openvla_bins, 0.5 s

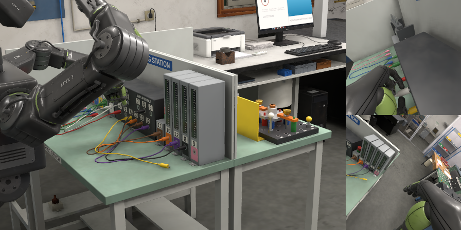R -141 -145 1319, 2 95 31, 85 -18 49, 96, tips 15 -12 123, 21 106 124, 4 106 125, -13 107 122, -28 104 102. L -202 -39 2109, 28 83 48, 55 27 -79, 6, tips 10 -32 105, 19 -61 108, 7 -45 62, -11 -43 56, -22 -41 51. Base. Camera 710, -3 -95 -31

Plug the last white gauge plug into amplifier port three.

127 128 128 128 128 128 255 128 128 128 128 128 128 128 128 128 128 128 128 128 128 128 127 130 127 146 144 101 17 132 128 129 128 127 128 128 129 134 128 130 133 128 129 132 128 128 128
